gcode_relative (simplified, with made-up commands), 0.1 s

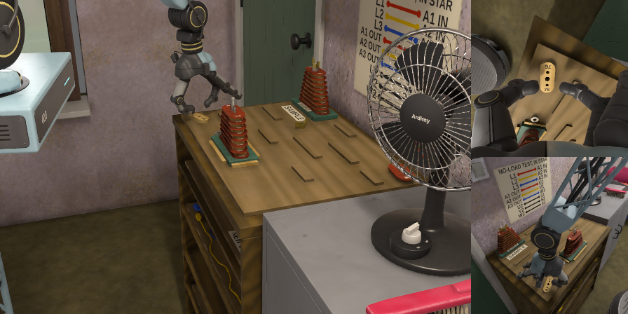R 444 598 45, 8 6 -100, 82 57 9, 35, tips 0 -31 158, 30 124 157, 0 28 160, -30 122 160. Camera 443 -1026 642, 6 90 -42, 100 -7 -1

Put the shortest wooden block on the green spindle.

G91 G1 X-0.2 Y0.5 Z-2.5 A0.0 B0.0 C0.0 S35.2
M100 (ring) 0.0 -1.5 0.6
